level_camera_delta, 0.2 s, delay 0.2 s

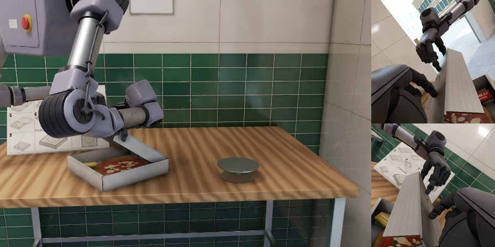R -217 322 1185, -18 94 30, -38 -34 86, 47, tips 17 5 125, 24 90 126, 5 44 75, -11 40 66, -27 37 59. L -336 322 1325, 28 94 -22, -79 35 51, 46, tips 15 -4 125, 24 -86 126, 5 -44 71, -11 -40 63, -27 -38 57. Base. Camera 506, 0 24 97, 100 0 0

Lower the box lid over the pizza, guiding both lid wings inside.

R486553474504489503497t500503500i500500500m500500500r500500500l500500500 L472555490498513497499t500499501i500499500m500500497r500499496l500499497 B500500500
